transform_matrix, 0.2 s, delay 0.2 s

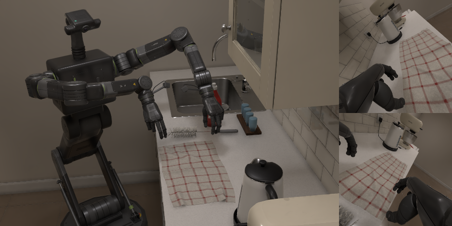R 473 152 1011, 7 16 -99, 94 -33 1, 58, tips 15 10 124, 24 83 125, 6 83 125, -10 40 66, -21 39 59. L 579 342 1011, 0 -6 -100, -99 14 -1, 58, tips 15 -10 124, 23 -83 125, 6 -83 125, -10 -40 66, -21 -39 59. Base. Camera 1801 -654 1875, -75 48 -45, 56 83 -4
right matrix: 0.323 0.944 0.068 0.473 0.931 -0.330 0.156 0.152 0.170 0.013 -0.985 1.011; gripper: 0.058; thumb: 0.015 0.010 0.124; index: 0.024 0.083 0.125; middle: 0.006 0.083 0.125; ring: -0.010 0.040 0.066; little: -0.021 0.039 0.059
left matrix: -0.142 -0.990 0.003 0.579 -0.988 0.142 -0.057 0.342 0.056 -0.011 -0.998 1.011; gripper: 0.058; thumb: 0.015 -0.010 0.124; index: 0.023 -0.083 0.125; middle: 0.006 -0.083 0.125; ring: -0.010 -0.040 0.066; little: -0.021 -0.039 0.059
base: 0.000 0.000 0.000

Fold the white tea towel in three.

right matrix: 0.324 0.944 0.066 0.477 0.931 -0.330 0.155 0.164 0.169 0.012 -0.986 0.940; gripper: 0.041; thumb: 0.015 0.019 0.124; index: 0.024 0.074 0.125; middle: 0.006 0.075 0.125
left matrix: -0.142 -0.990 0.001 0.562 -0.988 0.142 -0.057 0.346 0.057 -0.009 -0.998 0.939; gripper: 0.041; thumb: 0.015 -0.019 0.124; index: 0.023 -0.074 0.125; middle: 0.006 -0.075 0.125; ring: -0.010 -0.040 0.065
